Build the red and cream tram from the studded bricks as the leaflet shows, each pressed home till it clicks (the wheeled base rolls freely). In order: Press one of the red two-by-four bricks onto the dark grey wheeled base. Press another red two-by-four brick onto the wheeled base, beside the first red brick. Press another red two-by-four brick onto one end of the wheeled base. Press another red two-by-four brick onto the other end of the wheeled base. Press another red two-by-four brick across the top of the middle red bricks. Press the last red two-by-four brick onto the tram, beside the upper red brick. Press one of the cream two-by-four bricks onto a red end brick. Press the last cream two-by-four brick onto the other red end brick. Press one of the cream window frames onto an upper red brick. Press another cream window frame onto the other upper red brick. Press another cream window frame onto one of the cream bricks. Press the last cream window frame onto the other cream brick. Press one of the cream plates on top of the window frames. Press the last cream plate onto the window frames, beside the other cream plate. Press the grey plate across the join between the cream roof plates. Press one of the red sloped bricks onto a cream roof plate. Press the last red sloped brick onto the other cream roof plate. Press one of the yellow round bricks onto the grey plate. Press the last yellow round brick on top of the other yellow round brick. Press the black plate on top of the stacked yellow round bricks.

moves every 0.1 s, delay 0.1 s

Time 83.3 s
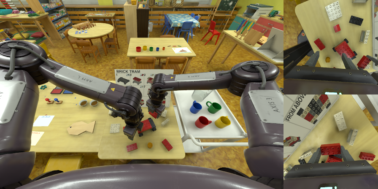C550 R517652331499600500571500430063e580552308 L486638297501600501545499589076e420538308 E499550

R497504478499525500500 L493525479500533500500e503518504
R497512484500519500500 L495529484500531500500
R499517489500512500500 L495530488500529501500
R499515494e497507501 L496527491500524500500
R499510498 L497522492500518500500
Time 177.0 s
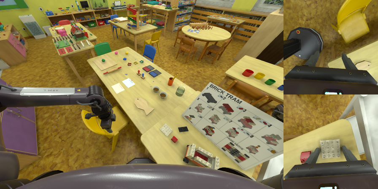C550 R681669306510599504536500407076e622562261 L447656315500600500493500600076e386552291 E499550

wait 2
R499499499500500500460
R499499499500500500460
R499499499500500500460
hold
R499498498500500500460
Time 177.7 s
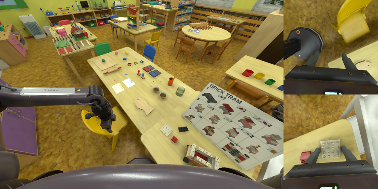C550 R681669306510599504536500407069e622562261 L447656315500600500493500600076e386552291 E499550

R499498498500500500490
R499498499500500500490
R499493500500500500490
R499486499
R500475499
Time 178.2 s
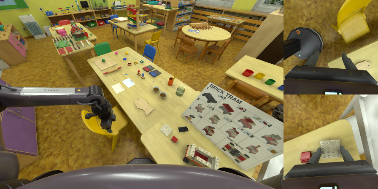C550 R681668306510599503536500407063e622562261 L447656315500600499493500600076e386552291 E499550

R501465500
R502457501
R503452502
R503454501
R502459500
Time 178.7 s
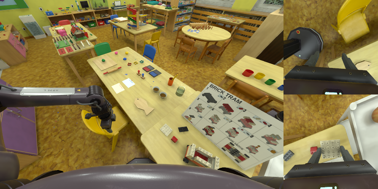C550 R683649307510599504536500407063e624556255 L447656315500600500493500600076e386552291 E499550

R502467500
R501474501
R500482500
R500488499
hold
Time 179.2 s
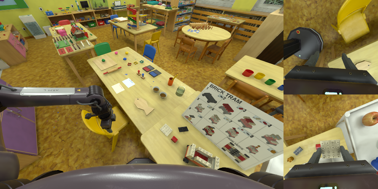C550 R684633307510599504536500407063e624552255 L447656315500600499493500600076e386552291 E499550

hold
hold
B500500498
R498498499 B500500491
B499500480
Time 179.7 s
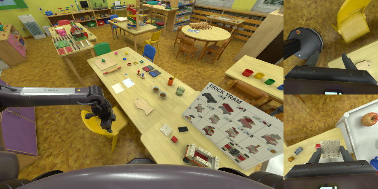C550 R684631307510599503536500407063e624552256 L447656315500600499493500600076e386552290 E499550

B499500469
B498501460
B498501452
B498501444
B498501438
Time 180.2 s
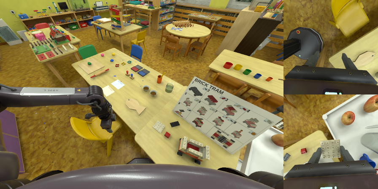C550 R684631307510599503536500407063e623552258 L447656315500600500493500600076e384552288 E499550

B497501432
R499499499 B497501428
B497501424
B497501423
B497501423
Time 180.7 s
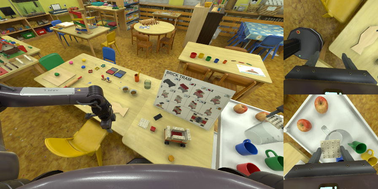C550 R684631307510599503536500407063e623552260 L447656315500600499493501600076e384552287 E499550

B497501424
B497501426
B497501430
B497501436
B498501442
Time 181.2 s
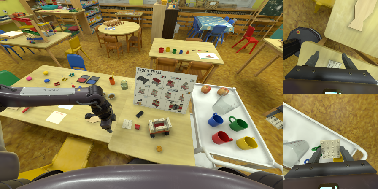C550 R684631307510599504536500407063e623552259 L446656315500600499493501600076e384552288 E499550

B498501449
B498501458
B499500467
B500500477
B500500487
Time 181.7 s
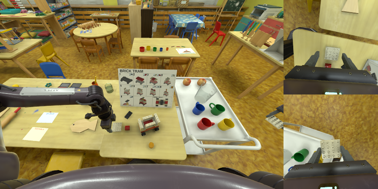C550 R684631308510599504536500407063e624552257 L446656315500600500493500600076e385552290 E499550

hold
hold
hold
hold
hold
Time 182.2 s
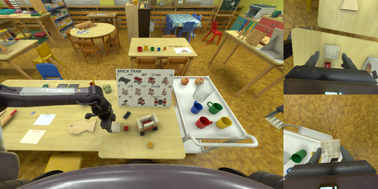C550 R684631308510599503536500407063e624552256 L447656315500600499493501600076e386552291 E499550

R491500500 L501503500
R482502502 L503507501500501500500
R470505503 L505510501
R459507504 L506512502501502499500
R452509506 L505510501
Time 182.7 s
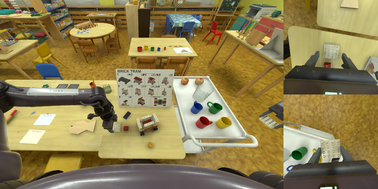C550 R675633309510599503536500407063e625553249 L448659316500600500494500600076e388553292 E499550

R447510507 L502506500
R446509507
R446508506 L500500500
R445506505
R445504505
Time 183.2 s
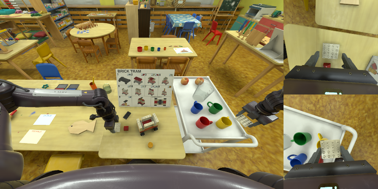C550 R646639313510599503536499407063e626555241 L450662316500600500495500600076e389555294 E499550

R445502504
R445499503
R446497502
R446496501500501501500
R445495501
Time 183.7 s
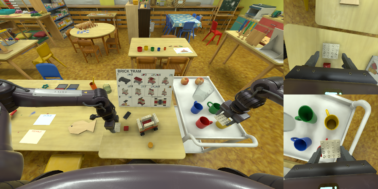C550 R616639316510599504536500407063e626555243 L450662316500600500495500600076e390555294 E499550

R446495500500500500500e496492526 Le501500502
R446495500e494489530 Le501500502
R445495501e491490535
R446495501e489491537
R446494500e484486541 L499499499
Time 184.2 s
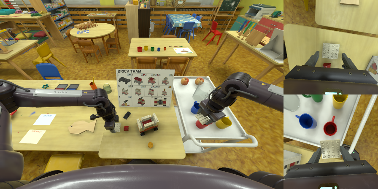C550 R586637317510599504536500407063e624551258 L450662316500600500495500600076e390555294 E499550

R445494500e478479545
R445495501e473477546
R445495501500501501500e467478545
R445495501e463478542
R446495500e457479539
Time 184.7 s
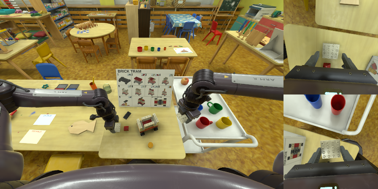C551 R556635318510599503535500406063e611540282 L450662316500600500495500600076e390555294 E499550

R446495500e453482536
R446495501e453489532
R446495501e450488527
R449498500e449489522
R454502500e454497518
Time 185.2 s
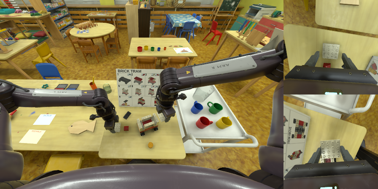C551 R526632319510599503535500406063e586531301 L450662316500600500495500600076e390555293 E499550

R466509500
R480516500
R492516499
R499512499501500500500
R501506500
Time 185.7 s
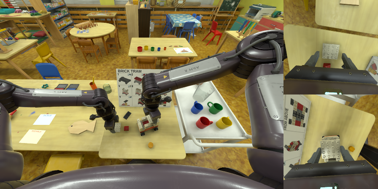C551 R513639319510599503535500406063e569533308 L450662316501600500495500600076e390555293 E499550

hold
hold
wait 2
R502499499 L501499499
R503500499 L502499499
hold
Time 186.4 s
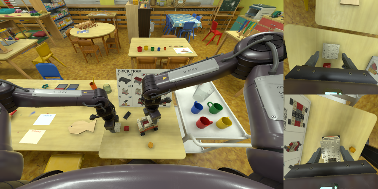C551 R513640320510599504535500406063e569534308 L450662316501600500495500600076e390555293 E499550

hold
hold
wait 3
R501500498500501500500
R502502498
hold
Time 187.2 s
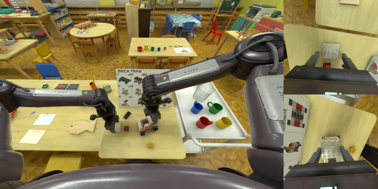C551 R513640319510599504534500406063e569534308 L451662316501600500495500600076e390555294 E499550

R501501499
R501501499 L501504499
R501503499 L501509499
R500505499 L501513499
R500507499 L501515499
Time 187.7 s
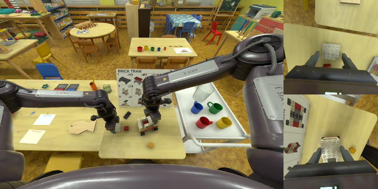C550 R514641319510599504534500406063e569535308 L451664316501600500495500600076e391556294 E499550

R501510499 L500512500
R502512499499500500500 L500507500
R502511499 L501503500
R502510499 L501502500
R502506499
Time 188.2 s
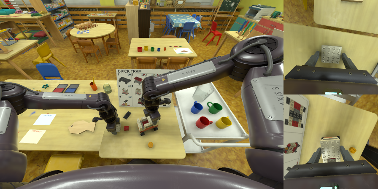C550 R513642320510599504534500406063e569536310 L451669316501600500495500600076e392560296 E499550

R502502499
R502501499
hold
hold
R500501499500500500510 L500499498500500500460
